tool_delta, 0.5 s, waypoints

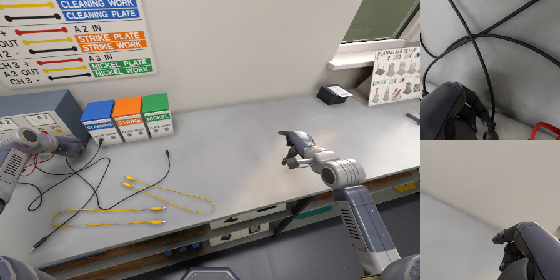R 276 474 423, -15 87 47, 0 -48 88, 72, tips 15 -12 123, 16 105 124, 6 44 74, -10 40 66, -21 39 60. L -608 539 483, -57 46 68, -70 -70 -10, 1, tips 19 -36 106, 18 -57 108, 7 -45 63, -10 -43 56, -22 -42 51. Base. Head 0 46. Camera 582, 0 72 70, 100 0 0

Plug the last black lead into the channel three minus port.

R500500500500500500499t500500500i500500500m500500501r500500501l500500500 L494502507500500500499t502478485i505521484m500500500r500500500l500500500 B500500500 E500500
